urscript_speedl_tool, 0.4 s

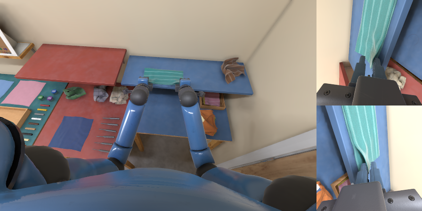R 137 597 518, 3 50 87, 2 -87 50, 10. L -70 594 526, 6 50 86, -3 87 -50, 20. Base. Camera 1755, 0 86 52, 100 0 0

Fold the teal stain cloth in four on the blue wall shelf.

speedl(in_tool([0.002, 0.013, -0.028, 0.00, 0.00, 0.00]), a=5) # right
rq_move(199) # right
speedl(in_tool([-0.001, -0.011, -0.026, 0.00, 0.00, 0.00]), a=5) # left
rq_move(201) # left
set_base([0.000, 0.000, 0.000])
